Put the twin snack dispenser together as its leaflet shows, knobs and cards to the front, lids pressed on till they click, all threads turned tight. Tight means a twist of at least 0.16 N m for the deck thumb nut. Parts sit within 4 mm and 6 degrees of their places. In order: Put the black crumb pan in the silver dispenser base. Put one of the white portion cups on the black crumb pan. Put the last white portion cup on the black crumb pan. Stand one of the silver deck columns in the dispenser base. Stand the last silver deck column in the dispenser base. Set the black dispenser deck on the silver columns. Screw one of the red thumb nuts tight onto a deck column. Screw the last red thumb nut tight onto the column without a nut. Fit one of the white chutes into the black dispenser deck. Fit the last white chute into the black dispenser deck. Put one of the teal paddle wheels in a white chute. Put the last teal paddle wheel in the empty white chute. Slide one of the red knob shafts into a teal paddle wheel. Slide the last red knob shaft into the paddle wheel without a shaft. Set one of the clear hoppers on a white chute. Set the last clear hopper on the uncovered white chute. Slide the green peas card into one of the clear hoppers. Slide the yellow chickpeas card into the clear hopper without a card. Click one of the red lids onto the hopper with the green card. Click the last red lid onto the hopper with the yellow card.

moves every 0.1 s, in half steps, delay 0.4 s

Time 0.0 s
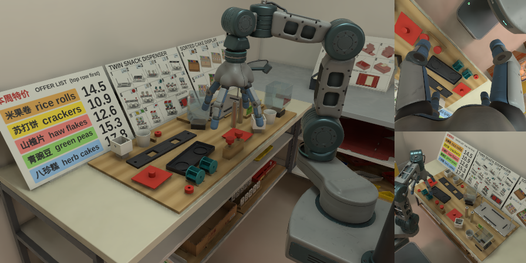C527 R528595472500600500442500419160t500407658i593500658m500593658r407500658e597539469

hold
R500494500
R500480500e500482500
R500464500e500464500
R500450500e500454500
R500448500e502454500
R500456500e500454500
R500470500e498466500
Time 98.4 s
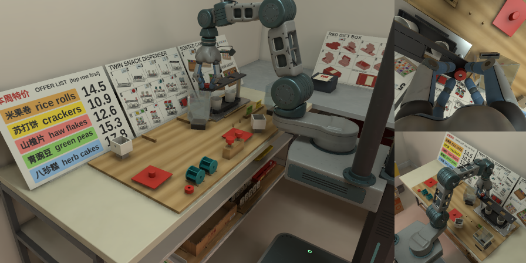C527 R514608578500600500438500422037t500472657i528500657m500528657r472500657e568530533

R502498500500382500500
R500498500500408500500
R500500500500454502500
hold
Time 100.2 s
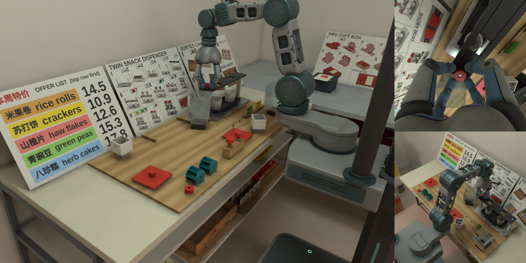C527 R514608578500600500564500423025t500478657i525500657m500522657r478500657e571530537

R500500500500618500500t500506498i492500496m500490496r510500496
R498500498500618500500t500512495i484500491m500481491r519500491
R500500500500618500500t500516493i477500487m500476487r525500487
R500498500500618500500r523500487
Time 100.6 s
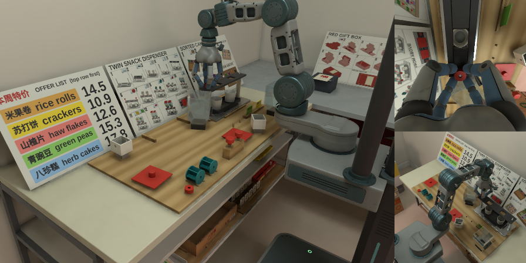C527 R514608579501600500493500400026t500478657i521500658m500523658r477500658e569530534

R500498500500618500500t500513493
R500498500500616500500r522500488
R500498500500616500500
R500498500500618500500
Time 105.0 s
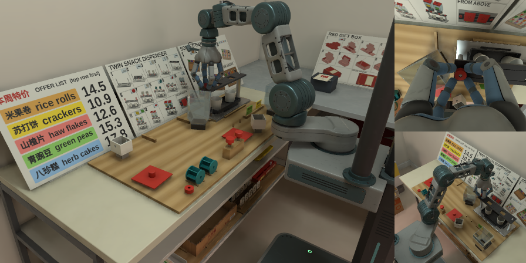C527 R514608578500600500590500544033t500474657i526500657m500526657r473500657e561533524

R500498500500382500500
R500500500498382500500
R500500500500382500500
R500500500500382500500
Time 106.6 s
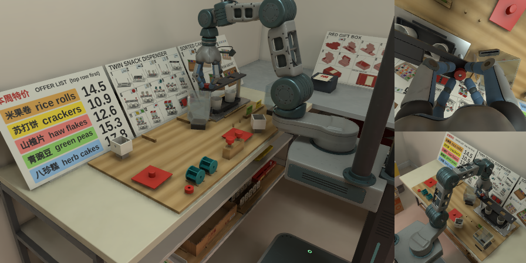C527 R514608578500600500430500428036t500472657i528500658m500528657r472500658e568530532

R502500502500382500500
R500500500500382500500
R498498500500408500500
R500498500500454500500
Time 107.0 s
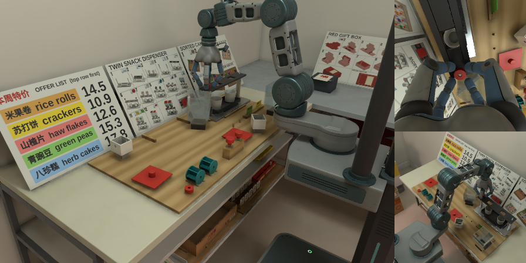C527 R514608578500600500510500400036t500472657i528500658m500528657r472500658e569530534

hold
hold
hold
hold
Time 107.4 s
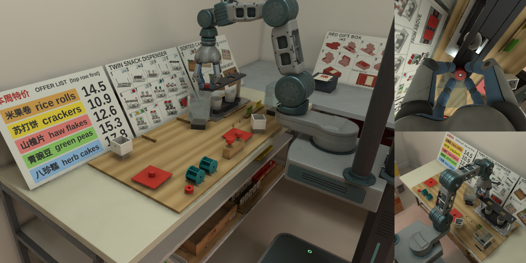C527 R514608578501600500567500426036t500472657i528500658m500528657r472500658e571530537

hold
R500502500
hold
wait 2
R500500500500502500500t500505500i495500500m500490500r506500500
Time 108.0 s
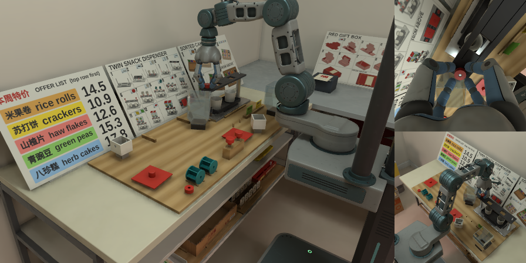C527 R514608578501600500567500426036t500472657i528500658m500528657r472500658e571530537

R500500500500512500500
R500500500500552500500t500505500i495500500m500496500r506500500
R500500500500594500500t500505500i494500500m500501500r506500500
R500500500500614500500t500505500i495500500
R500500500500616500500t500503498i495500497m500493497r506500497
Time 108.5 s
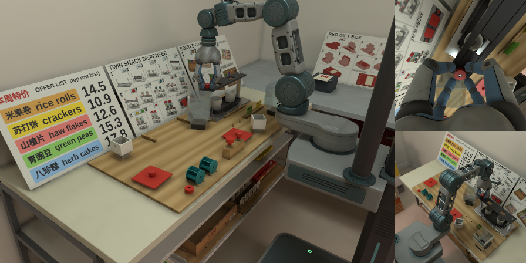C527 R514608578501600500566500425030t500474658i526500658m500524657r474500658e571530537

R500500500500618500500t500508495i486500492m500483493r514500492
R500500500500618500500t500513492i478500487m500476488r523500487
R500498500500618500500t500514493i477500487m500477488r523500487e486502481
R500498500500618498500i478500488
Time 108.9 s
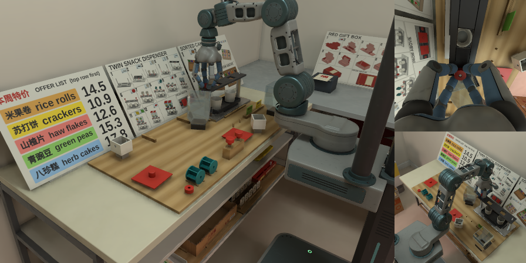C527 R514608578500600500505500400024t500479658i521500658m500523658r479500658e569530534

R500498500500618498500
R502498500500618500500
R502498500500618500500
R500498500500618500500
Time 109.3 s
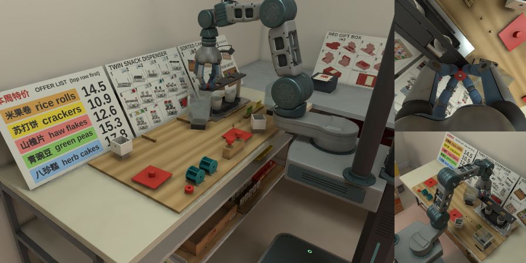C527 R514608578500600499427499432020t500480656i520500657m500519657r481500657e567530531

R500498500500618498500
R500498500500618500500
R500498500500618500500
R500498500500618500500
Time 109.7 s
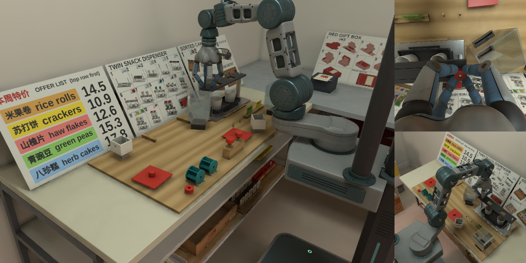C527 R514608578500600500401500512020t500480656i520500657m500519657r481500657e565531529

R500498500500618500500
R500498500500618500500
R500498500500618500500
R500498500500616500500
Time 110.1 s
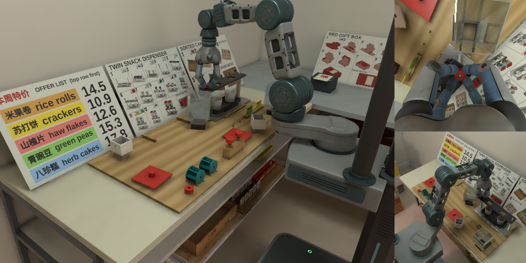C527 R514608578500600500446500584020t500480656i520500657m500519657r481500657e563532527

R500498500500616500500
R500498500500618500500t500513494i478499488r522499488
R500498500500618500500i478499488r522499488
R500498500502618500500i479499488r522499487
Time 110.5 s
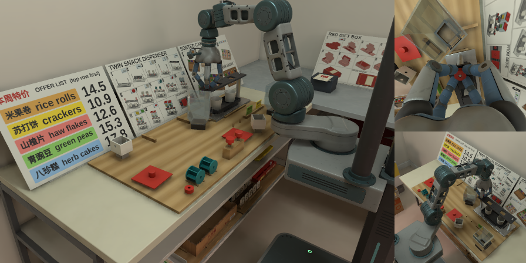C527 R514608578500600500529500596020t500480656i520500657m500519657r481500657e562532526

R500498500502618500500i478498488r522498487
R500498500500618500500i479498488r522498488
R500498500500618502500i478498488r522498488
R500498500500610500500i478498488r522498488
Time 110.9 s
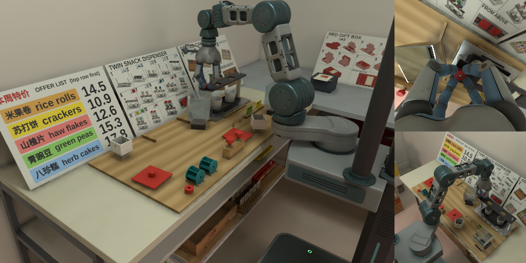C527 R514608578500600500592500540020t500480656i520500657m500519657r481500657e561533524

R500498500500570500500i478498488r522498488
R500498500500526500500i478498488r522498488
Ri478498488r522498488
Ri478498488r522498488
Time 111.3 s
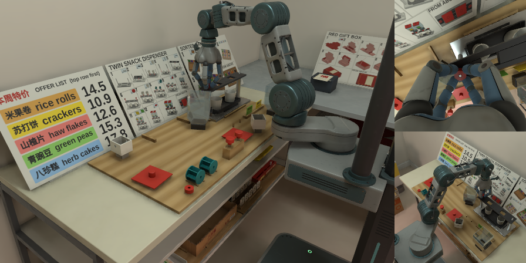C527 R514608578500600500590500456020t500480656i520500657m500519657r481500657e560534524

Ri478498488r522498488
Ri478498488r522498488
Ri478498488r522498488
R500496500t500512494i478498488r522498488
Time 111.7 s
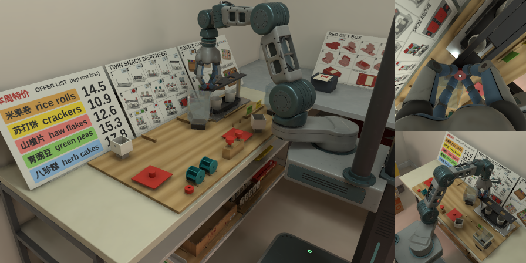C527 R514608578500600500579500438020t500480656i520500657m500519657r481500657e560534524

Ri478497488r522497488
Ri478497488r522497488
Ri478497488r522497488
Ri478497488r522497488
Rt500506497i489498494m500488494r511498494
Rt500499500i501500500m500499500r501500500
R500496500502472500500t500498500i502500500m500502500r498500500
R500498500502426500500t500496500i504500500m500504500r496500500e499500496
R502498500500394500500t500494500i505500500m500506500r493500500
R502500500498384500500i505500500m500507500r493500500
R502502500500382500500t500497501m500505500r495500500
R500502500500382500500m500502500r498500500
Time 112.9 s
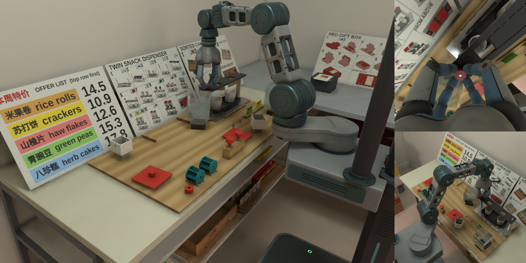C527 R514608578500600501587500451025t500478657i522500657m500522657r479500657e560534523

R500500498500382500500
R500498500500382500500
R500500500500382500500
R500500502500382500500
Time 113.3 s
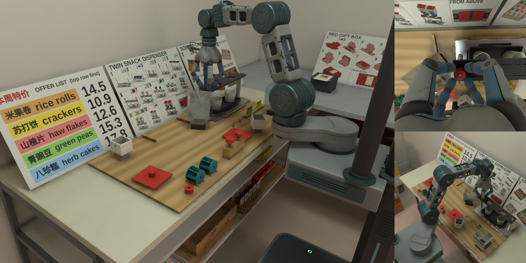C527 R514608578500600500594500533037t500473657i527500657m500528657r472500657e561533524

R500500502500382500500
R500500500500382500500
R500500498500382500500e501500504
R500500500500382498500
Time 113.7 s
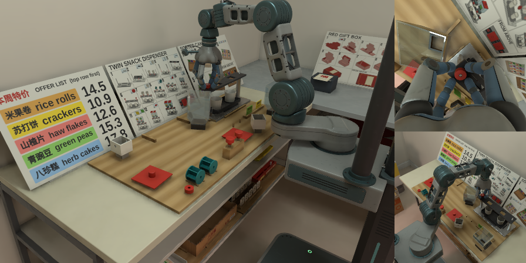C527 R514608578499600501535500594037t500473657i527500657m500528657r472500657e563532526

R500500500500382498500
R502500500500382500500
R502500500498382500500
R500500500500382500500
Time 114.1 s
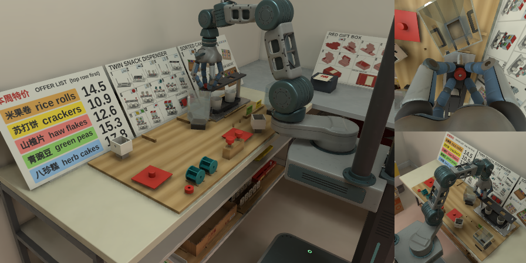C527 R514608578499600500451499587037t500473657i528500657m500528657r472500657e563532527

R498500500500382500500
R500498500500382500500
R500498500500382500500
R500500500500382500500
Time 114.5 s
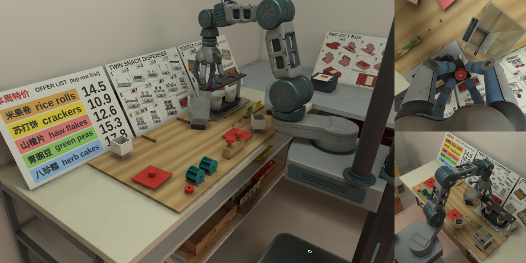C527 R514608578500600500402500518037t500473657i528500657m500528657r472500657e565531529

R500500500500382500500
R502500500500382500500
R502500500500382500500e507498506
R500500500500382500500
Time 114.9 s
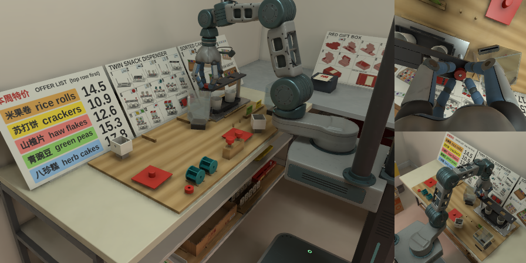C527 R514608578500600500423500436037t500473657i528500657m500528657r472500657e568530532

R498500500500382500500
R500500502500382500500
R502500500500408502500
R500500498500456502500
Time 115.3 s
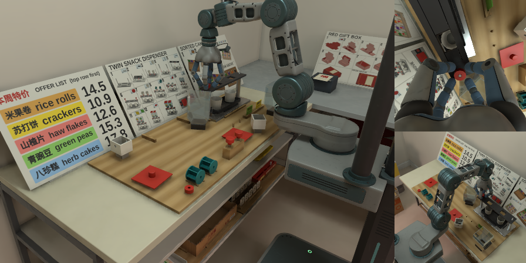C527 R514608578500600500500500400037t500473657i528500657m500528657r472500657e569530534

hold
R500500502500500500500
hold
hold
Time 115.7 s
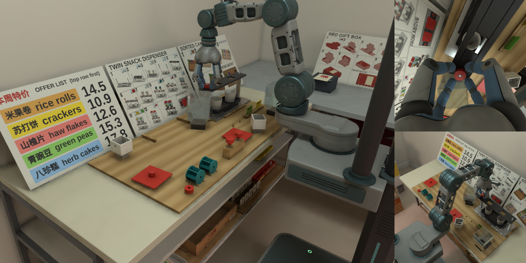C527 R514608578500600500567500425036t500473657i528500657m500528657r472500657e571530536

R500498500500502500500t500505500i490500500m500490500r510500500
R500500500500512500500
R500500500500550500500t500505500i496500500m500495500r505500500
R500500500500590500500t500505500
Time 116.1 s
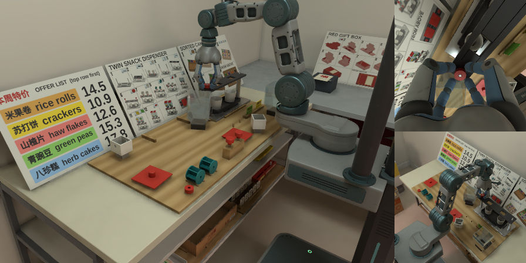C527 R514608578500600500568500426036t500473657i528500657m500528657r472500657e571530537

R500500500500610500500t500503499i495500498m500495498r506500498
R500500500500614500500t500508496i485500493m500485493r515500493
R500500498500616498500t500513493i477500489m500476488r524500488
R500500500500616498500t500514492i475500487m500474486r526500486
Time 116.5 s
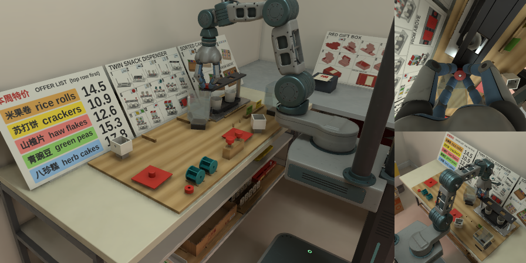C527 R514608578500600500547500412026t500477658i522500658m500522658r477500658e570530536

R500500500500614500500
R500500500500614500500m500476487e485502482
R500500500500614500500
R500500500500616500500
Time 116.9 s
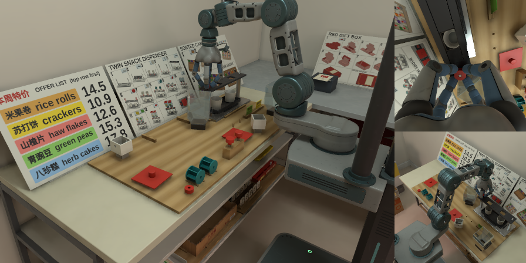C527 R514608578500600500466500406021t500480657i520500657m500520657r479500657e568530533

R500500500500614500500
R500500500500610498500
R500498500500592498500
R502498500500570500500
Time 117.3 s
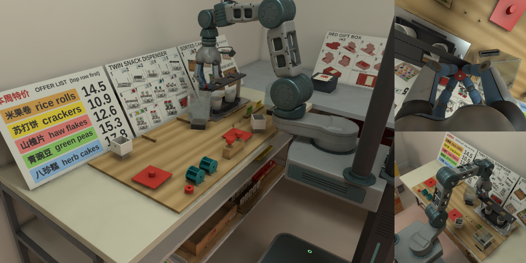C527 R514608578500600500407500463021t500480656i519500657m500520657r480500657e566530530

R502500500500558500500
R502500500500556500500
R502498500500556500500
R502498500500556500500
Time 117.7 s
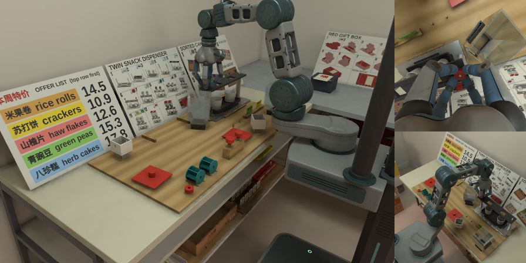C527 R514608578500600500406500535021t500480656i520500657m500520657r480500657e565531528

R502498500498556500500
R502498500498556500500
R502498500500556500500
R502498500500556500500
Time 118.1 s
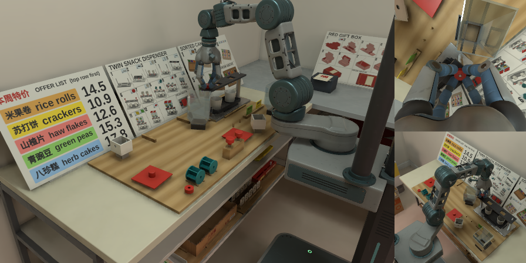C527 R514608578500600500429500570021t500480656i520500657m500520657r480500657e564531527

R502498500500556500500
R502498500500556500500
R502498500500556500500
R502498500500556500500
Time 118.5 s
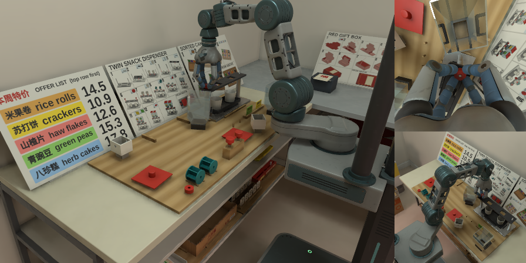C527 R514608578500600500463500593021t500480656i520500657m500520657r480500657e563532527

R502498500500556500500
R502498500500556500500
R502498500500558500500
R502498500500558500500
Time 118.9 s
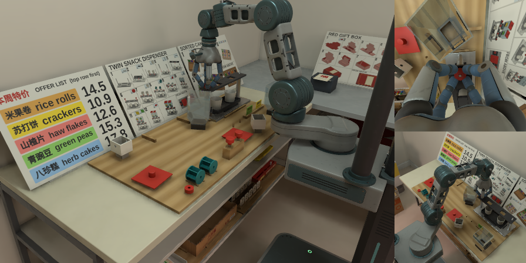C527 R514608578500600500504500600021t500480656i520500657m500520657r480500657e563532526

R502498500500556500500
R500498500500556500500
R500498500500556502500
R502498500500556502500
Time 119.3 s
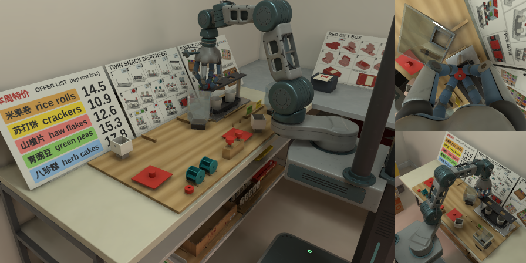C527 R514608578500600501545500589021t500480656i520500657m500520657r480500657e562532525

R502498498500556500500
R500498500500556500500t500512494i476501486m500476486r524501486
R500498500500556500500
R500498500500556500500
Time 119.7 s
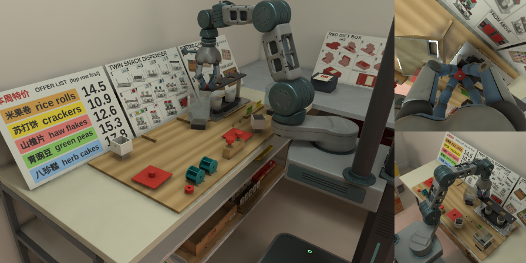C527 R514608578500600500577500563021t500480656i520500657m500520657r480500657e561533525

R500498500500556500500
R500498500500556500500
R500498500500556500500i476501486r525501486
R500498498500554500500i476501486r525501486e496506491
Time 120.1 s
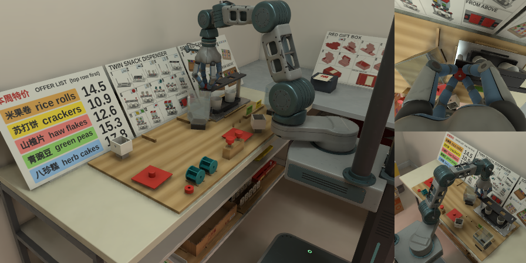C527 R514608578500600500596500527021t500480656i520500657m500520657r480500657e561533524

R500498498500542500500i476501486r525501486
R500500500500494500500i476501486r525501486
Ri476501486r525501486
Ri476501486r525501486
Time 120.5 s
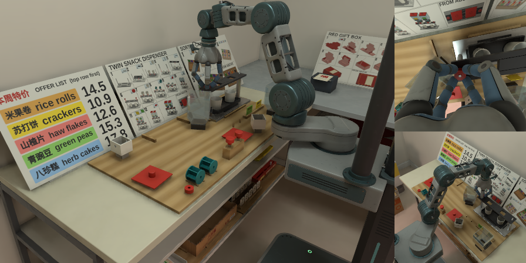C527 R514608578501600500599499486021t500479656i520500657m500520657r480500657e560534524

Ri476501486r525501486
Ri476501486r525501486
Ri476501486r525501486
R500498500500506500500i476501486r525501486
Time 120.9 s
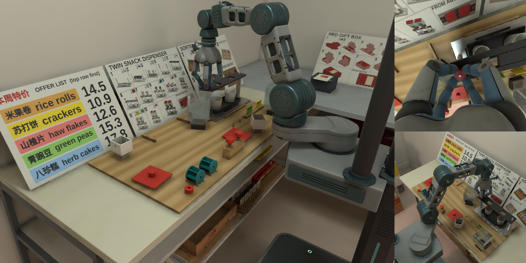C527 R514608578501600500599499484021t500480656i519500657m500520657r480500657e560534524

R500498500500514500500i476501486r525501486
R500500500500518500500i476501487r525501486
R500500500500518500500i476501487r525501486
R500500500500514500500i476501487r525501486
Ri476501486r525501486
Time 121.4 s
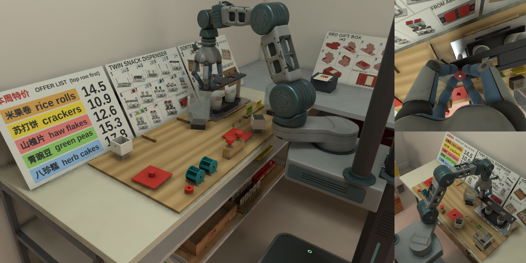C527 R514608578501600500598499479021t500479656i519500657m500520657r480500657e560534524

Ri476501486r525501486
Ri476501486r525501486
Ri476501487r525501486
Ri476501487r525501486
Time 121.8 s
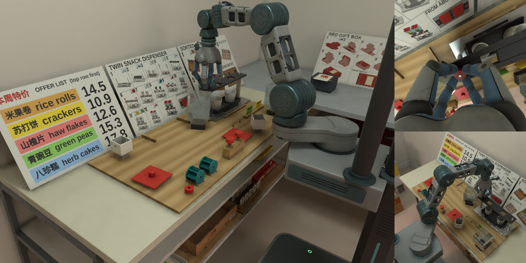C527 R514608578501600500596499471021t500479656i520500657m500520657r480500657e559535524

Ri476501487r525501486
Ri476501487r525501486
Ri476501487r525501486
Ri476501487r525501486
R500502500i476501487r525501486
Rt500512495i476501487r525501486
Ri476501487r525501486
Ri476501487r525501486
Rt500507497i486501493m500486493r514501493
Rt500501499i499500499m500499499r501500499
Rt500498500i502500500m500502500r498500500
Rt500496500i504500500m500504500r496500500
Rt500494500i506500500m500506500r494500500
Rt500494501i507500500m500507500r494500500
Rt500497501i505500500m500504500r496500500
Ri502500500r499500500
hold
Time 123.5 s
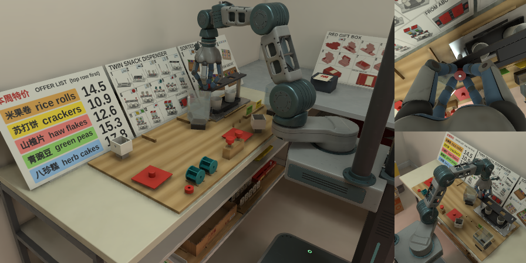C527 R514609578501600500595499470028t500476657i523500657m500523657r476500658e559535524

hold
R499478496t500501500i499500500r501500500
R497458485500498500500
R495460450500486500500
R490478414500472500500
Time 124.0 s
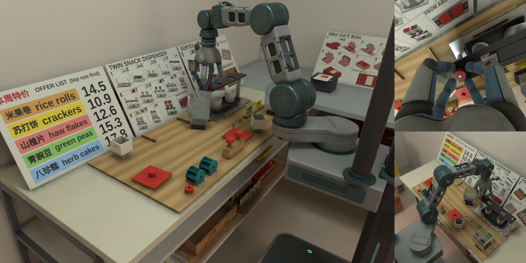C527 R514609578501600500595499470037t500472658i528500657m500528657r472500658e559535524

R486492386500456500500
R486502376500444500500
R486510374498436500500
R486514374498434500500
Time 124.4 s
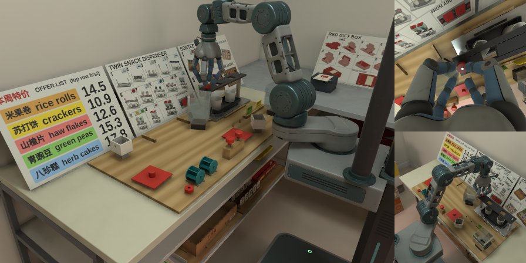C527 R513602571500600500597500476036t500473658i527500657m500528657r473500658e562532516

R485518380498434500500
R487518382500434500500
R486518386500434500500
R485518388498434500500
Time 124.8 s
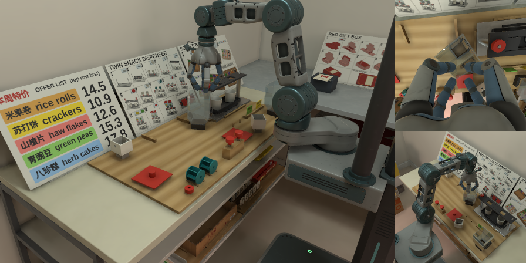C527 R510603545500600500598500518036t500473658i527500657m500528657r473500658e567528500

R487520389498434500500
R487520391498434500500
R487520389498434500500
R487524389500434500500
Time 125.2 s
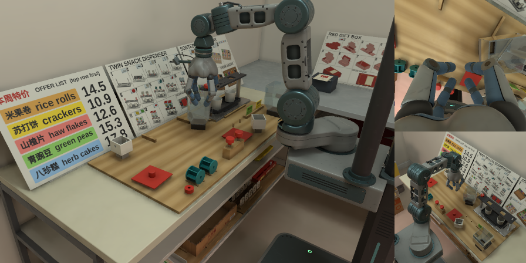C527 R507607520500600501578500563036t500473658i527500657m500528657r473500658e571527490

R487526389500434502500
R486528386498434502500
R486530384498434500500
R485536380500434500500
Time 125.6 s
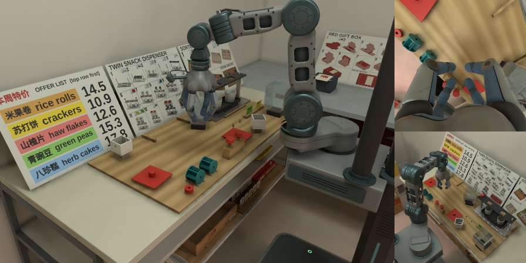C527 R504611497501600500539500592036t500473658i527500657m500528657r473500658e572527483

R487542381500436502500
R486548384498442502500
R489554401498460502500
R490556422498476502500
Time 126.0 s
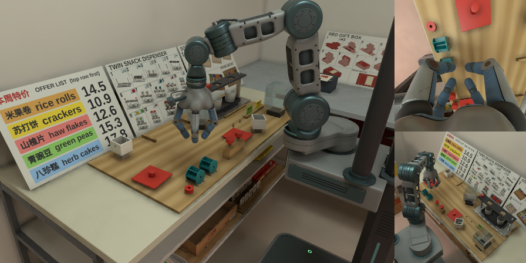C527 R501618472501600500490500599036t500473658i527500657m500528657r473500658e568529475

R494550452
R497542477500498502500
R498524491
hold
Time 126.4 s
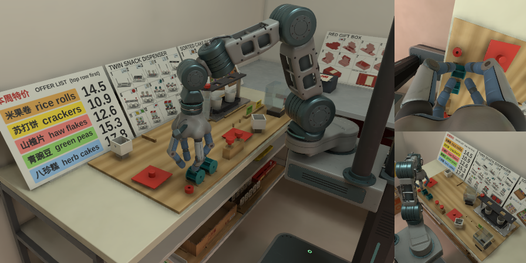C527 R499629449500600500455500589036t500473658i527500657m500528657r473500658e560533466

R500498502498500500500
hold
hold
hold
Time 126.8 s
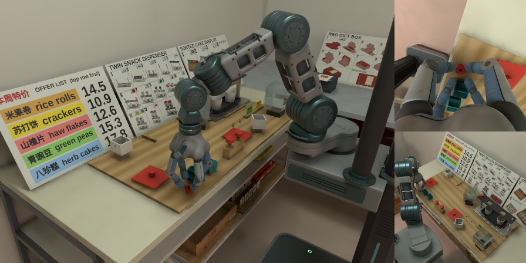C527 R498636443500600500452500588036t500473658i527500657m500528657r473500658e557534464

hold
hold
hold
R502514502
R502530502
